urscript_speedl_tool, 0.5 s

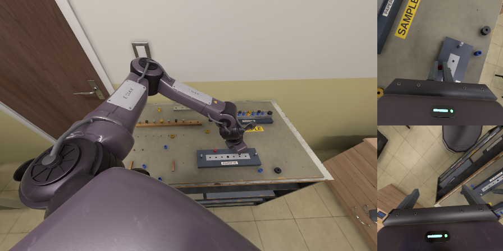R 445 324 -10, 0 100 0, -81 0 59, 110. L 256 555 323, 47 87 15, 30 0 -96, 11. Base. Head 36 50. Camera 624, 0 76 64, 100 0 0

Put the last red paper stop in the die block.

speedl(in_tool([0.000, 0.000, 0.000, 0.00, 0.00, 0.00]), a=5) # right
rq_move(0) # right
speedl(in_tool([-0.015, 0.001, 0.024, 0.00, 0.00, 0.00]), a=5) # left
rq_move(254) # left
set_base([0.000, 0.000, 0.000])
set_head([0.00, 0.00])
